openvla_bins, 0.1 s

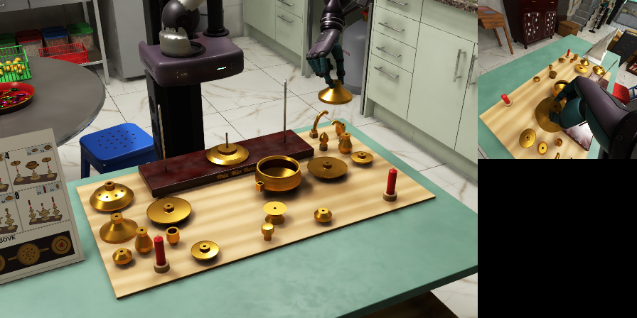R 250 -201 1442, 31 94 18, -75 35 -56, 12, tips 14 26 124, 15 62 126, 7 45 62, -10 42 56, -22 42 51. Base. Camera 809, -3 -86 -50

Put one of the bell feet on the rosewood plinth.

114 117 131 128 127 127 0 128 128 128 128 128 128 128 128 128 128 128 128 128 128 128 128 128 128
